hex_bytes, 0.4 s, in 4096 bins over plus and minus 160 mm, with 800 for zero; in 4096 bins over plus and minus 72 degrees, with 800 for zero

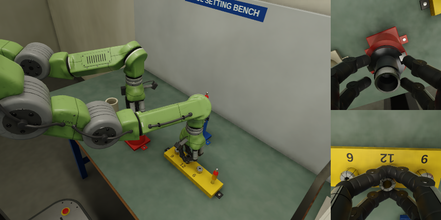R 128 660 534, 0 100 0, -71 1 71, 0, tips 19 -2 145, 18 4 147, -18 6 148, -18 0 144. L -94 555 660, -1 100 -1, 35 -1 -94, 44, tips 19 31 147, 18 -30 146, -18 -30 146, -18 30 147. Base. Camera 712, 3 62 78, 100 -5 0

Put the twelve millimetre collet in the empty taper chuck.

89DA2F4E8800800800FFF7F88517C080079179680079178A80085B7A57EE7025EF7FF802788A897F77DC8018008188008008257FF8007DF7FF800800800
